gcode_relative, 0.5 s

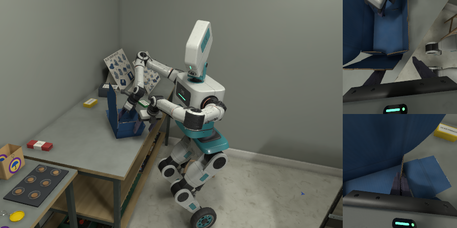R 505 -209 820, 51 -23 -83, -43 -90 -1, 2. L 398 35 863, 17 -39 -91, -98 -15 -12, 90. Base. Camera 789 1279 1663, -37 -81 -46, -92 37 9

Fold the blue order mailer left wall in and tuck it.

T1 G91 G1 X0.0 Y0.0 Z0.0 A0.0 B0.0 C0.0 S0.1
T2 G91 G1 X12.9 Y-30.9 Z14.4 A-2.4 B-5.4 C11.3 S90.0
